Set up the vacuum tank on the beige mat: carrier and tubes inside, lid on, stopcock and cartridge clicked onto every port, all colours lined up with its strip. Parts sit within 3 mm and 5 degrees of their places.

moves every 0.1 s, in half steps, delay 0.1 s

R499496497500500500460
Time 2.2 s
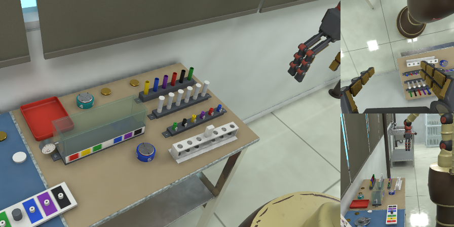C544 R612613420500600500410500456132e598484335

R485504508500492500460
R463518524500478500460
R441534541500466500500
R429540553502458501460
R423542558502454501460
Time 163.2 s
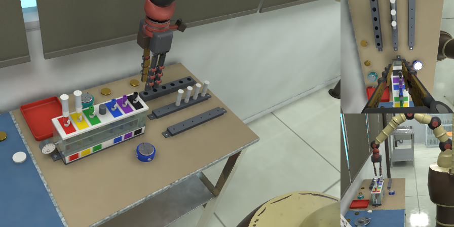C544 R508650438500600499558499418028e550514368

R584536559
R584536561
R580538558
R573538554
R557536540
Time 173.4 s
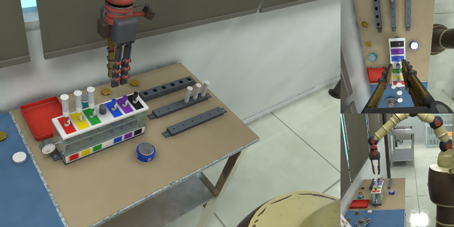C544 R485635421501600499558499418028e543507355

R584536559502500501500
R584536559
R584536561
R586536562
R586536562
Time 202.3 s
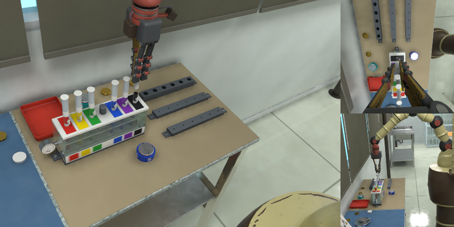C544 R497637428500600500558500418013e549507360

R506496500
hold
hold
hold
R501508498
R501518498503500499500
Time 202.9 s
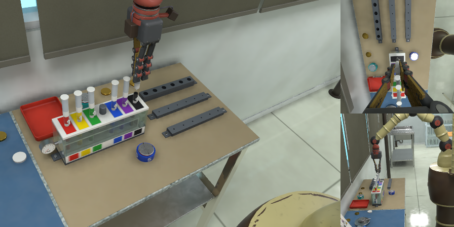C544 R497637428500600500558500418013e549507360

R503522499
R503518499
R504522499
R504532499
R504532499
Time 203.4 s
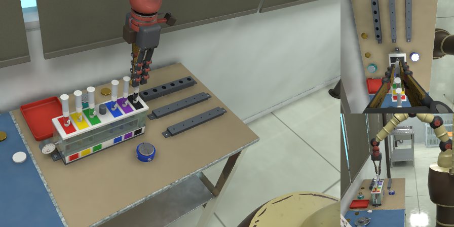C544 R497641428501600501558500418013e548509361

R504520499
R503506499
R503494499
R503490499
hold
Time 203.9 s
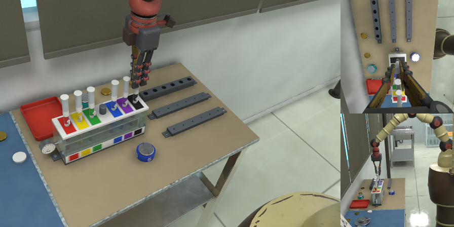C544 R497643428501600500558499418013e547510362

hold
hold
hold
hold
hold
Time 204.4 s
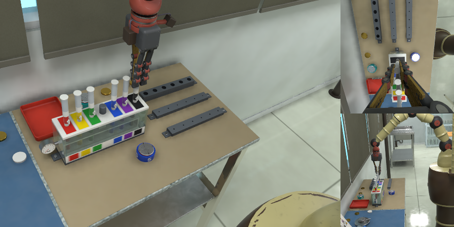C544 R497642428501600501558500418013e548509361

R504500499500500500510
R504502499500500500515
hold
hold
hold
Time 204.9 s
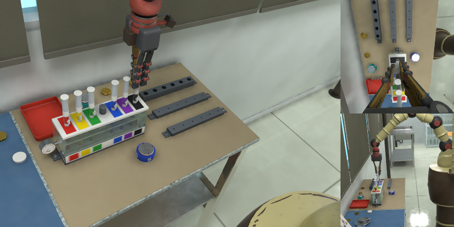C544 R497643428501600500558500418013e548509361

hold
hold
hold
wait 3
R503496497
hold
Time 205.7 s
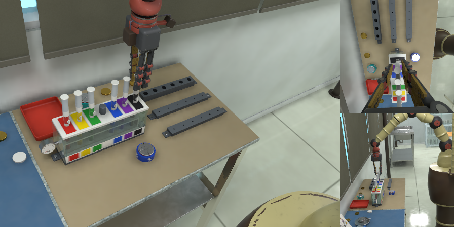C544 R497643428501600501558500418028e548510361

hold
hold
R503470499
R505442497499500502540
R508418494499500502540
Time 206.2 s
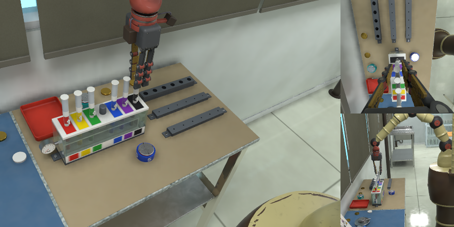C544 R497639428501600501558500418028e548509361

R519416485500500500540
R535426473500500500540
R552444462500500500540
R565460451498500499539
R576468444
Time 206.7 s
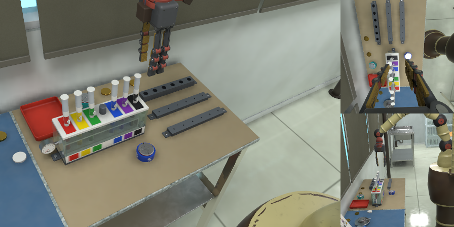C544 R505621421500600501558501418054e557497350

R577474442
R571476447
R557480459
R540486471
R522492484
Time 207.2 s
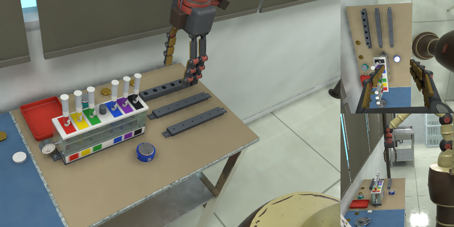C544 R522616408500600501558501418080e571488336

hold
hold
hold
hold
hold
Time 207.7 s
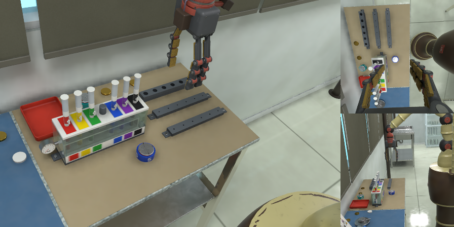C544 R524615407500600500558500418080e572487335

hold
hold
hold
hold
hold
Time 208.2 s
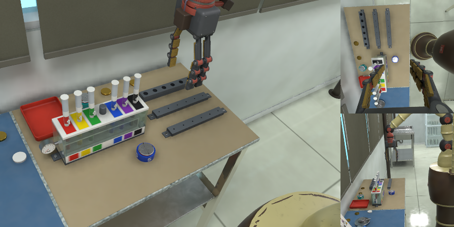C544 R524615407501600500558500418080e572487335

hold
hold
hold
hold
hold
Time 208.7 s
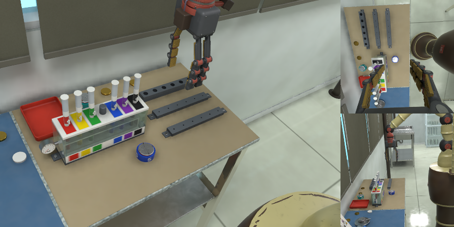C544 R524615407501600500558500418080e572487335

done
